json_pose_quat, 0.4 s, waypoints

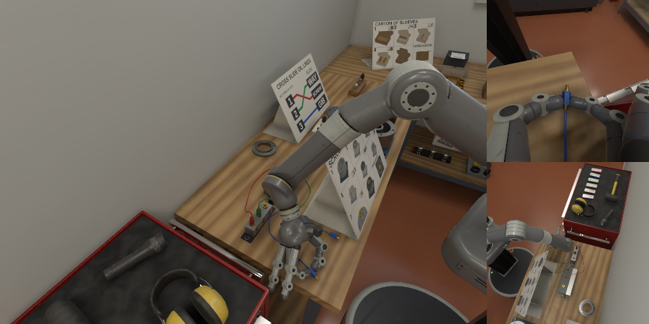R 358 378 9, -66 12 -74, 7 99 10, 9, tips 0 -19 157, 30 122 160, 0 13 160, -30 125 157. Camera 156 743 783, 61 -44 -66, -61 -79 -4
{"arm": {"position": [0.358, 0.378, 0.009], "rotation": [0.355, -0.016, -0.933, -0.061], "gripper": 0.009, "thumb": [0.000, -0.019, 0.157], "index": [0.030, 0.122, 0.160], "middle": [0.000, 0.013, 0.160], "ring": [-0.030, 0.125, 0.157]}}

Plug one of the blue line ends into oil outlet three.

{"arm": {"position": [0.358, 0.378, 0.012], "rotation": [0.355, -0.016, -0.933, -0.062], "gripper": 0.000, "thumb": [0.000, 0.003, 0.143], "index": [0.030, 0.111, 0.168], "middle": [0.000, -0.021, 0.134], "ring": [-0.030, 0.113, 0.167]}}
